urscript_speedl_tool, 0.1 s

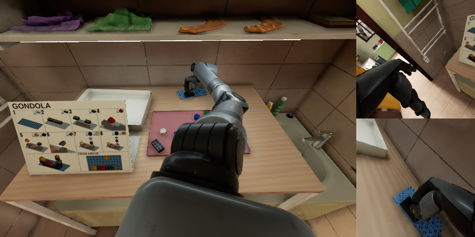R 71 549 809, -8 100 5, -59 -8 80, 5, tips 19 38 121, 25 60 124, 6 59 123, -14 43 56. L -507 246 -32, 0 100 0, 96 0 -27, 96, tips 17 13 122, 29 -106 123, 6 -107 125, -18 -107 121. Base. Head -75 45. Camera 595, 0 70 71, 100 0 0

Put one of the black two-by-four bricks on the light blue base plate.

speedl(in_tool([0.005, 0.010, 0.022, 0.00, 0.00, 0.00]), a=5) # right
rq_move(255) # right
set_thumb([0.000, 0.000, 0.000]) # right
set_index([0.000, 0.000, 0.000]) # right
set_middle([0.000, 0.000, 0.000]) # right
set_ring([0.000, 0.000, 0.000]) # right
speedl(in_tool([0.000, 0.000, 0.000, 0.00, 0.00, 0.00]), a=5) # left
rq_move(0) # left
set_thumb([0.000, 0.000, 0.000]) # left
set_index([0.000, 0.000, 0.000]) # left
set_middle([0.000, 0.000, 0.000]) # left
set_ring([0.000, 0.000, 0.000]) # left
set_base([0.000, 0.000, 0.00])
set_head([0.00, 0.00])
